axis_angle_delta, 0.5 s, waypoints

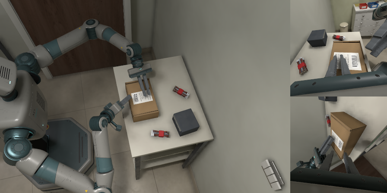R 584 24 125, 56 69 -47, -59 -6 -80, 42. L 705 62 101, 21 -71 -67, -96 -28 0, 14. Base. Camera 571 -599 1296, 9 47 -88, 99 -13 3

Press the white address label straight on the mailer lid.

right position: 2.3 -11.3 5.4; rotation: 0.46 0.58 0.68 11.4; gripper: 10.8
left position: -3.8 -0.5 0.1; rotation: 0.28 -0.15 -0.95 0.3
base: 0.0 0.0 0.0
